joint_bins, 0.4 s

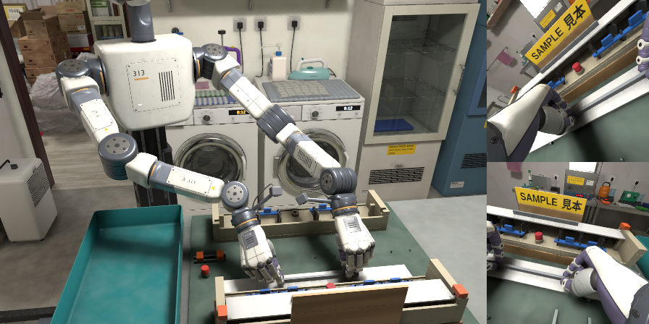R joints 66 -5 -85 44 19 -51 111, 750 91 40, 32 39 -86, 87 -48 11, 0, tips 15 39 124, 16 55 125, 6 44 69, -10 40 61, -21 40 55. L joints 62 16 -38 31 52 -42 -19, 810 248 41, 15 -2 -99, -94 30 -15, 0, tips 15 -39 124, 17 -55 125, 7 -43 71, -10 -40 62, -21 -40 56. Torso joints 777. Camera 1311 -283 717, -79 39 -47, 45 89 -1

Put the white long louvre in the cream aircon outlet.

141 137 134 152 139 109 121 0 128 127 129 128 129 129 128 128 126 128 128 127 128 129 126 132 138 127 155 120 106 148 0 128 128 128 128 128 128 128 128 125 128 128 126 127 128 126 129
